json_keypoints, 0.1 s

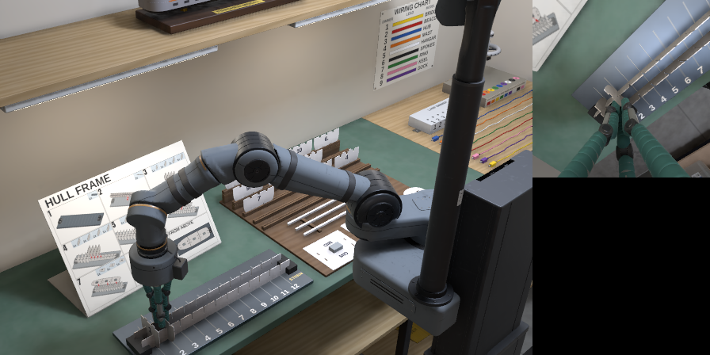R 373 542 62, 0 -2 -100, 0 -100 2, 5. Base. Camera -616 1095 1125, 64 -56 -53, -65 -76 1
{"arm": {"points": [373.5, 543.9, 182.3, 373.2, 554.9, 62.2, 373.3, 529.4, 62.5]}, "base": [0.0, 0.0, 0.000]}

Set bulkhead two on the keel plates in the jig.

{"arm": {"points": [373.5, 544.0, 181.5, 373.2, 560.8, 61.3, 373.3, 523.4, 61.8]}, "base": [0.0, -0.1, 0.000]}
